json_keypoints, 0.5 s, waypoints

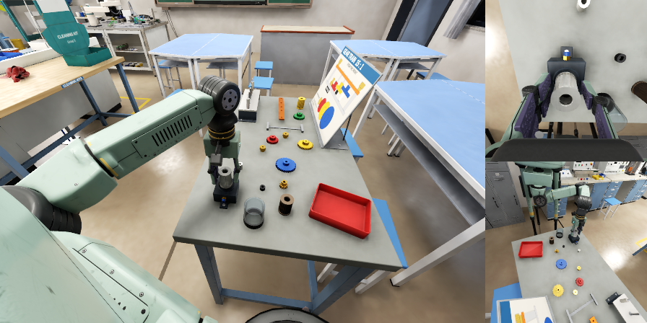R 530 302 83, 0 0 -100, 44 -90 0, 49. Base. Camera 226 45 494, 63 40 -67, 54 -84 0
{"arm": {"points": [529.8, 301.3, 203.2, 514.8, 332.5, 83.3, 544.7, 270.6, 83.1]}, "base": [0.0, 0.0, 0.000]}

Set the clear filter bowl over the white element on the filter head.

{"arm": {"points": [529.2, 302.1, 214.3, 511.3, 339.9, 94.3, 547.3, 264.7, 94.2]}, "base": [-0.4, 0.1, 0.000]}
